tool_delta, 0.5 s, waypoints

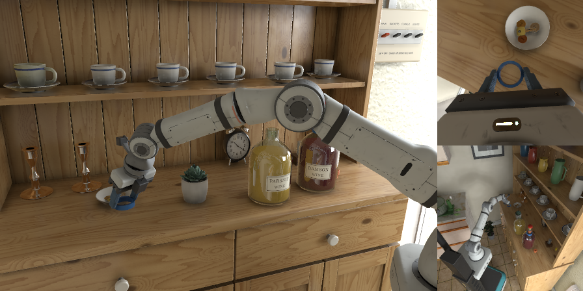R -257 453 914, -38 86 33, 66 0 76, 58. Base. Camera 521, 0 31 95, 100 -1 0

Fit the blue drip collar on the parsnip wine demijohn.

R480652376495500508498 B500500500
